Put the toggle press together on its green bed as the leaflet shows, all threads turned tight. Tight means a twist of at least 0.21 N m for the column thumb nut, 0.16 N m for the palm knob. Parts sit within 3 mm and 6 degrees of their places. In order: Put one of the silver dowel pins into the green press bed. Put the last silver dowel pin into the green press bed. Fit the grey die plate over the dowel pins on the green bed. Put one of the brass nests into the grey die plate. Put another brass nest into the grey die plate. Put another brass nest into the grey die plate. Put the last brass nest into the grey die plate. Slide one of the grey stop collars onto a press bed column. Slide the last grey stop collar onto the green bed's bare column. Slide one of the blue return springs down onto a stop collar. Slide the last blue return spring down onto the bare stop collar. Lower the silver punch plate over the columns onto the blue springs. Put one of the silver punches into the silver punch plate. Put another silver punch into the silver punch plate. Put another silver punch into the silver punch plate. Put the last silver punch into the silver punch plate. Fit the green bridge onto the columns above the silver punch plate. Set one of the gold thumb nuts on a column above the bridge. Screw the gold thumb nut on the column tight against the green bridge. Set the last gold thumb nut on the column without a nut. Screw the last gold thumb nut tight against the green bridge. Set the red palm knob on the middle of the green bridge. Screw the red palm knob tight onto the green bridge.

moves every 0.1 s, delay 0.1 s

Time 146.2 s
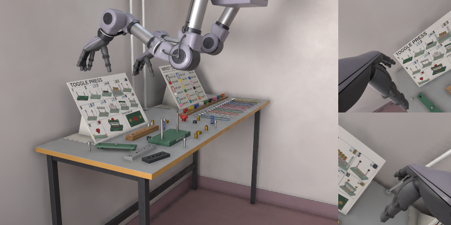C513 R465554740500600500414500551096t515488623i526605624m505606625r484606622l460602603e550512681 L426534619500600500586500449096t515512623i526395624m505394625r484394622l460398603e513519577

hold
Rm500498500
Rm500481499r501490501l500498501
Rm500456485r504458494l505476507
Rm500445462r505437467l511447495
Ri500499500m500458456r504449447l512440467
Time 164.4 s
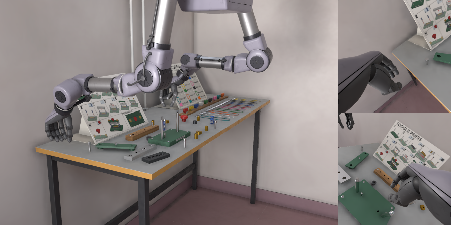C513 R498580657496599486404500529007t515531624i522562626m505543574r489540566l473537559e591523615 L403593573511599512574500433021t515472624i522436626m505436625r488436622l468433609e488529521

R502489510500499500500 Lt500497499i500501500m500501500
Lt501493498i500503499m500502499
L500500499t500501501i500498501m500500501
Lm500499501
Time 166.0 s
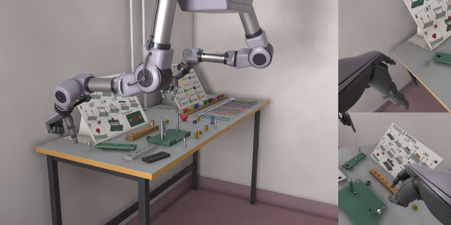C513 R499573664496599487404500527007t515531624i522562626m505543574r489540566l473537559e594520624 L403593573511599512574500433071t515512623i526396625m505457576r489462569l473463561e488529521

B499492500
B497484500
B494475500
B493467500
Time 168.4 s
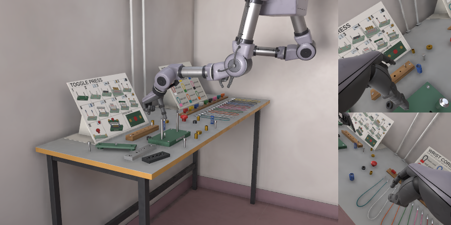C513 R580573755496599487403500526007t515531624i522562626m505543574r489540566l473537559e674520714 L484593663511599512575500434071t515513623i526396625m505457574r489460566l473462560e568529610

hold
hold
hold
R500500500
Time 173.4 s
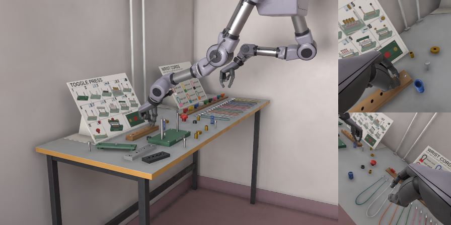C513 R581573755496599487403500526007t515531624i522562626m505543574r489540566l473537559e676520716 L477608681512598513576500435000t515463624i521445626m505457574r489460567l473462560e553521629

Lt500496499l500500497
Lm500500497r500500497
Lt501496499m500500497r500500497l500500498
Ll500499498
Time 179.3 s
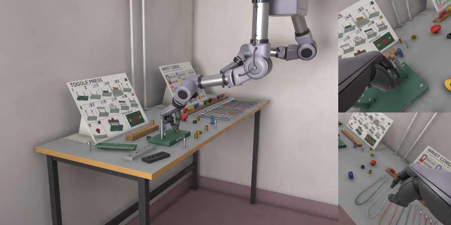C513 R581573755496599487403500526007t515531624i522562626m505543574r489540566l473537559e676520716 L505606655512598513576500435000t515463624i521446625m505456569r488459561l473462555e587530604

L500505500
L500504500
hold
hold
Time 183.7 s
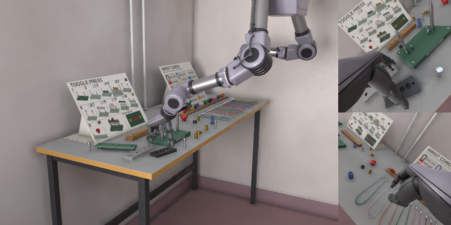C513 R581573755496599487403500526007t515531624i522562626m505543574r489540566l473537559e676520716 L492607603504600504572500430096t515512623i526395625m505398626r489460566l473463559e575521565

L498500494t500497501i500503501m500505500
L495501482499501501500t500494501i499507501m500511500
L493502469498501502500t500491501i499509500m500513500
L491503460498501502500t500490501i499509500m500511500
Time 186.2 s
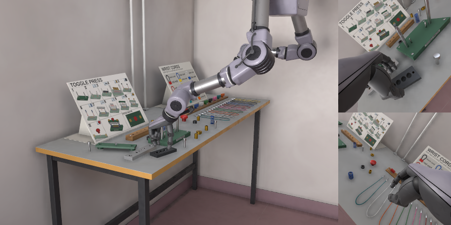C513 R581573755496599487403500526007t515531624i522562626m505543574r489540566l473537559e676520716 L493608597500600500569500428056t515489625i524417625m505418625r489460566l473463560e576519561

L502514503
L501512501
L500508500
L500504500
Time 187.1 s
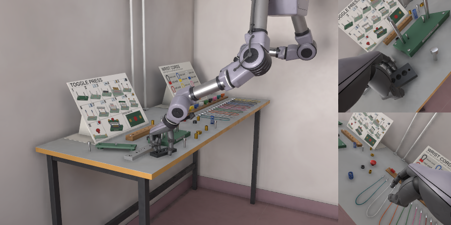C513 R581573755496599487403500526007t515531624i522562626m505543574r489540566l473537559e676520716 L493614597500600500569500428056t515489625i524418625m505418625r489460566l473463560e575521566

Lt500489500m500510500
Lt500496500i500505500m500505500
Lt500496500i500505500m500500501
L500501500t501491498m500504498r500500499l500500499
Lt502479495i499509498m500510497r500500497l500500497
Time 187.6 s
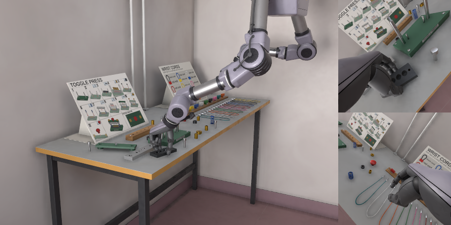C513 R581573756496599487403500526007t515531624i522562626m505543574r489540566l473537559e676520716 L493614597500600500569500428042t515482625i523426625m505425626r489460566l473463560e575521566

Lt503469491i499514497m500515495
Lr500500497l500500497
Lt502470491i499516496m500516495r500500497l500500498
Lt502471492r500500497l500500498
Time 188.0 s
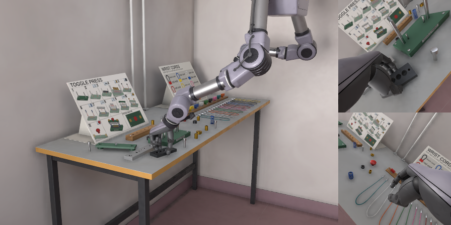C513 R581573755496599487403500526007t515531624i522562626m505543574r489540566l473537559e676520716 L494614597500600500569500428038t515480624i523426625m505426625r489460563l473463557e575521566

Lt502473493i499514497m500514496r500500497l500500498
L500500500t502476494i499512498m500513497r500500497l500500498
L500498500t502478495i499511498m500511497l500499498
L500496500t502480495r500499497l500499498
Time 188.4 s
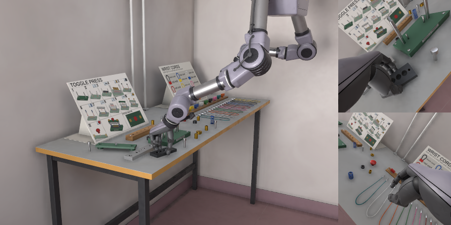C513 R581573755496599487403500526007t515531624i522562626m505543574r489540566l473537559e676520716 L494614597500600500569500428038t515480624i523427625m505427625r489460560l473463554e575521566

L500493500t501481496i499510498m500510497l500499498
L499489500t501482496i499509498
L500479502500499500500t501483496m500509497r500499499l500499499
L502468504500497500500r500498499
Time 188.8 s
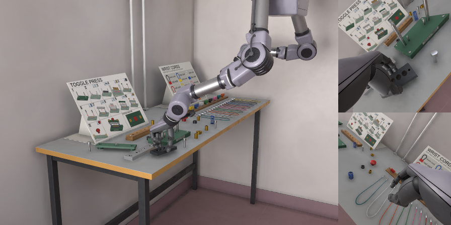C513 R581573756496599487403500526007t515531624i522562626m505543574r489540566l473537559e676520716 L494611597500600500570500428039t515480624i523427625m505427625r488459557l473461552e576520564

L509460513500495500500l500499499
L517458524500494500500t502480496i499510498m500510497l500499499
L525468536500493500500t503478495m500511497
L529479543500493500500i499511498
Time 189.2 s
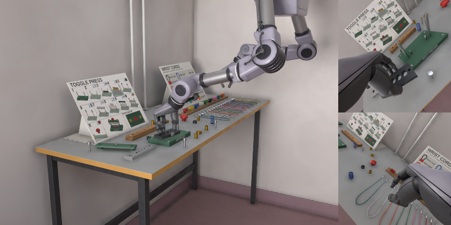C513 R581573755496599486403500526007t515531624i522562626m505543574r489540566l473537559e676520716 L498597603500600500574500433039t514481624i523427625m505427625r488457556l472460551e584518559

L530490547500492500500
L528497548500492500500t502478495
L521501551500493500500i499510498
L510504553500494500500
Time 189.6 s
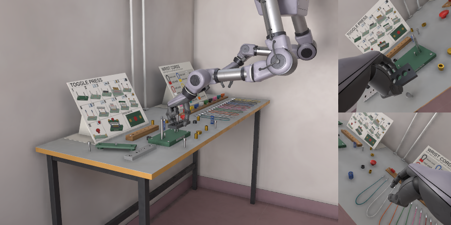C513 R581573755496599487403500526007t515531624i522562626m505543574r489540566l473537559e676520716 L512592624500600500582500443039t515481624i523427625m505427625r488457556l472460551e601524577

L489507547500495500500t502479495
L470510538500496500500
L467513524
L474516515
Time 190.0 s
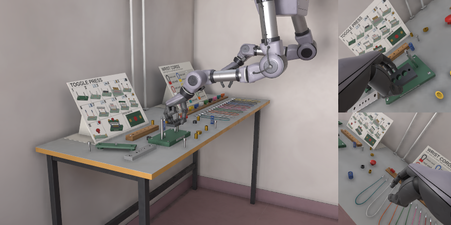C513 R581573756496599487403500526007t515531624i522562626m505543574r489540566l473537559e676520716 L505596643500600499586499449039t515481624i523427625m505427625r488457556l472460551e601528601

L487516507
L495511502
L499506500
L500503500
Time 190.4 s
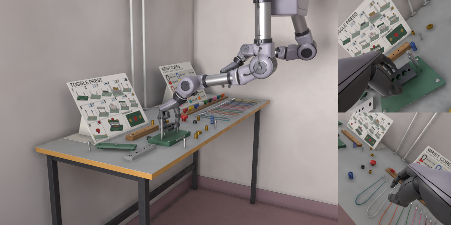C513 R581573755496599487403500526007t515531624i522562626m505543574r489540566l473537559e676520716 L501602646501600499586499449039t515481624i523427625m505427625r488457556l472460551e592530605

L500501500
hold
hold
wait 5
Lt501480496m500510497
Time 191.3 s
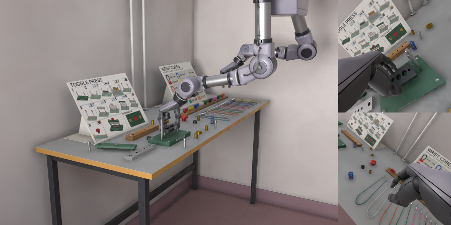C513 R581573755496599487403500526007t515531624i522562626m505543574r489540566l473537559e676520716 L501603646500600499586499449039t515481624i523427625m505427625r488457556l472460551e592530605

L499500500499500500500
L499502500
L498502500
L498502500
L499503500i499509498
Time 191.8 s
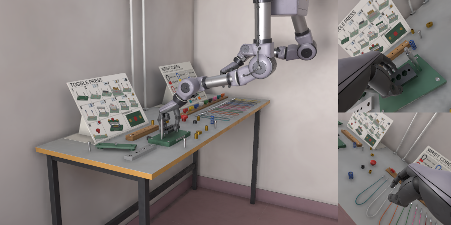C513 R581573756496599487403500526007t515531624i522562626m505543574r489540566l473537559e676520716 L500604646500600499586499449039t515481624i523427625m505427625r488457556l472460551e592530606

L500504500
L501504500t502481496
L500502500
hold
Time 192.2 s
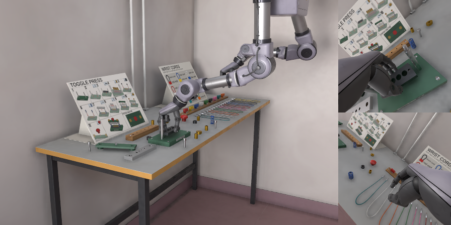C513 R581573755496599487403500526007t515531624i522562626m505543574r489540566l473537559e676520716 L500606646500600499586499449039t515481624i523427625m505427625r488457556l472460551e591530606

hold
hold
L500504500
L500509500
L500508500
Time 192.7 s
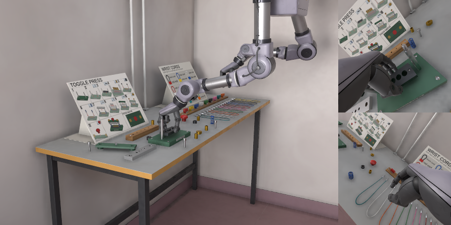C513 R581573755496599487403500526007t515531624i522562626m505543574r489540566l473537559e676520716 L500607646500600499586499449039t515481624i523427625m505427625r488457556l472460551e591530606

L499504500
hold
hold
L500499500
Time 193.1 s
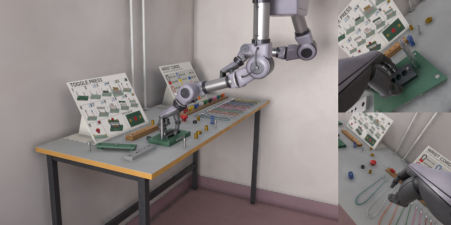C513 R581573755496599487403500526007t515531624i522562626m505543574r489540566l473537559e676520716 L500609646500600499586499449039t515481624i523427625m505427625r488457556l472460551e590530606

hold
L500500500t501485497i500507499m500508498
Lt500495499i500502499m500503499
L500499500t500501500i500499500m500499500
L500498500
L500497500i500499500m500499500
L500496500t500501500i500499500m500499500
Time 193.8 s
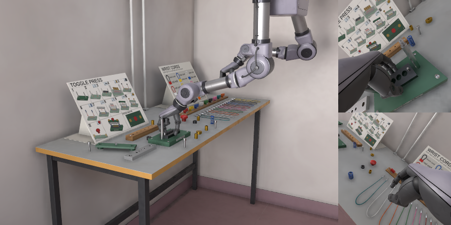C513 R581573755496599487403500526007t515531624i522562626m505543574r489540566l473537559e676520716 L500609646500600499586499449042t515483624i523426625m505426626r488457556l472460551e590530606

L500494500t500502500i500497500m500497500
L500491500t500506500i501494500m500494500r500501503l500501502
L502489500i501493500m500493500r500501505l500501504
L509483500501505499500r500501505l500501505
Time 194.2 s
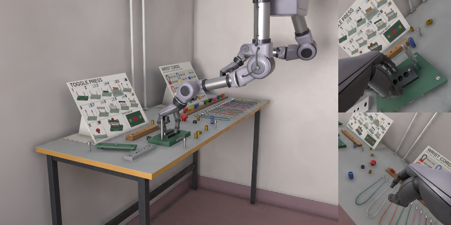C513 R581573755496599487403500526007t515531624i522562626m505543574r489540566l473537559e676520716 L500606646500600499586499449048t515485625i523422625m505422626r488457556l472460551e591530606

L517478500502510499500i500498500r500501506l500501505
L522478500502512499500r500501505l500501504
L523483501501511498500r500501504l500501503
L514490501501507498500l500501502
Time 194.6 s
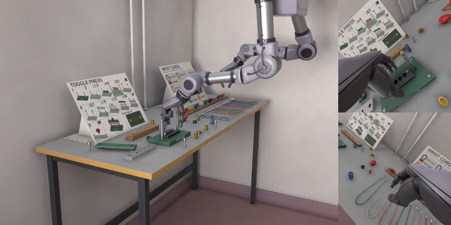C513 R581573755496599486403500526007t515531624i522562626m505543574r489540566l473537559e676520716 L506598646501600500579499439056t515489624i524418625m505418626r489459564l473462557e597529603

L505496500501503499500
L500499500l500500501
hold
hold
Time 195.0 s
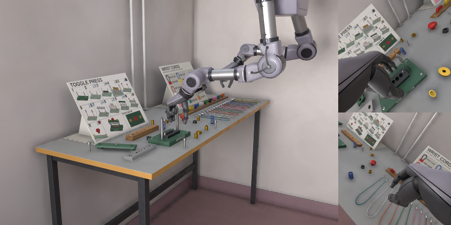C513 R581573755496599487403500526007t515531624i522562626m505543574r489540566l473537559e676520716 L510595646502600501575499434056t515489624i524418625m505418626r489460566l473462559e600529601

Lt500502500i500497501m500505498
Lt500509501i501489502m500519489
Lt501517500i502482500m500532472
Lt501519499i502483499m500532460
Lt500514498i501489498m500519462
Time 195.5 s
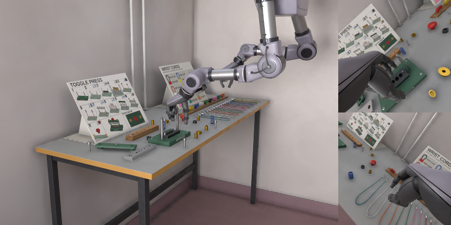C513 R581573755496599487403500526007t515531624i522562626m505543574r489540566l473537559e676520716 L510595646503600501575499434059t514495625i524410627m505431619r489460566l473462560e600529601

Lt500507498
Lm500501491
Lm500500497
L502500499t500494501i500501500
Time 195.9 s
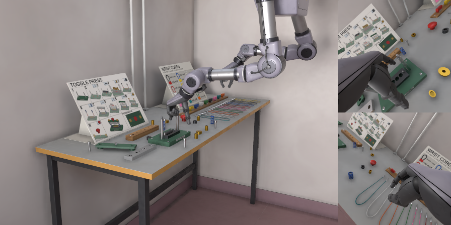C513 R581573755496599487403500526007t515531624i522562626m505543574r489540566l473537559e676520716 L510595646503600501575499434070t515511623i526395625m505457576r489460566l473462560e599529601

L513501494t500490501i500505501
L525502488500501500500t500488501i499507501
L533506487501506499500t500489500i499509500
L533509490502512499500t500489500i499510500
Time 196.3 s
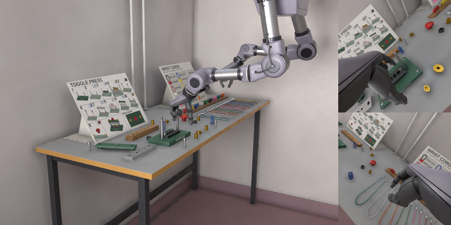C513 R581573756496599487403500526007t515531624i522562626m505543574r489540566l473537559e676520716 L515596643503600501575499434059t515502624i525400626m505456574r489460566l473462560e604528599

L527513499502516498500t500489500i499510500
L520517508502517498500t500489500i499510500
L509517515503515498500t500489500i499511500
L504516515502513498500t500489500i499511500
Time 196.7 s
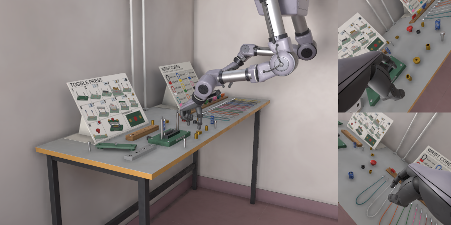C513 R581573755496599487403500526007t515531624i522562626m505543574r489540566l473537559e676520716 L527601642505600503560499420039t515489624i524413626m505456574r489460566l473462560e609526594

L501510510501508498500t500491500i499511500
Lt500493500i499511500
L500500500t500501500i500504499
Lt501490498i499513497m500500498r500500499l500500498
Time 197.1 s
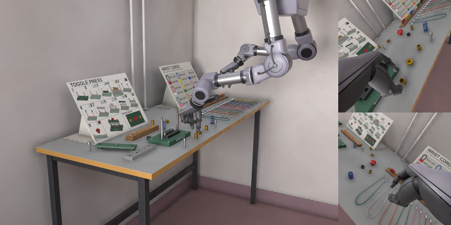C513 R581573756496599487403500526007t515531624i522562626m505543574r489540566l473537559e676520716 L528606647507600504549500413022t515478624i523425626m505456574r489460566l473462560e604527596

Lt500501500i500502500m500500499r500500501l500501500
Lt500501500i500500501m500500501l500500501
Lt500492498i499507498m500500499r500500499l500500499
L501504500t500501500i500499500m500500501r500501500l500499500
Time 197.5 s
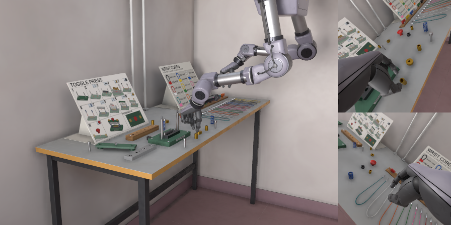C513 R581573755496599487403500526007t515531624i522562626m505543574r489540566l473537559e676520716 L528606647508600504549500413016t515475624i522433625m505457573r489460566l473463559e604527596

L502510501t500492499i499508498m500500499r500500499l500500499
L503514502t499504502i500495502m500500501r500500501l500500501
L503513502
L502509501
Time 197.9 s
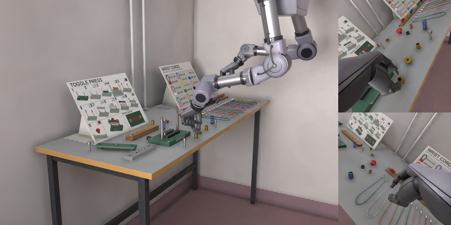C513 R581573756496599487403500526007t515531624i522562626m505543574r489540566l473537559e676520716 L529609647508600504549500413008t515471623i522438624m505456573r489460565l473462559e603528597

L500505501
L500502501
L500501500
hold
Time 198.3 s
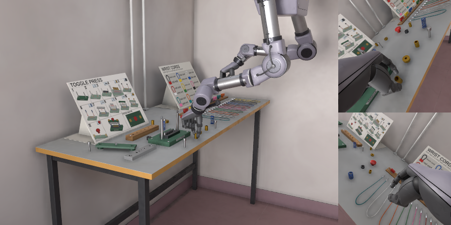C513 R581573755496599487403500526007t515531624i522562626m505543574r489540566l473537559e676520716 L530612647508600504549500413015t515474625i522433626m505456574r489460566l473462559e603528598

hold
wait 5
Lt501494500i500504500
Lt500493500i499505500
Lt500493500i499506500
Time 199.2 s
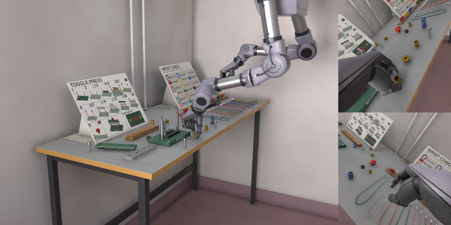C513 R581573755496599487403500526007t515531624i522562626m505543574r489540566l473537559e676520716 L530612647508600504549500413014t515474625i522433626m505456574r489460566l473462559e603528598

Lt500494500i500506500
Lt501497499i500503499
Lt501492498i500507498m500500498r500500498l500500498
Lt501491497i499509497m500500497r500500497
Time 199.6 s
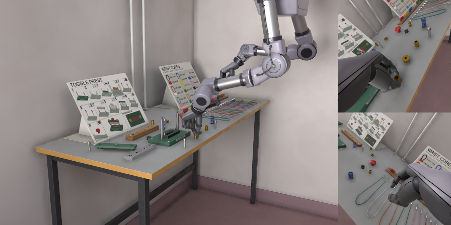C513 R581573755496599487403500526007t515531624i522562626m505543574r489540566l473537559e676520716 L530612647508600504549500413004t515467625i522440626m505456574r489460566l473462559e603528597

Lm500500497l500500497
Lt501491497m500500497r500500497
Lm500500497r500500497l500500498
Li499509497m500500497l500500498
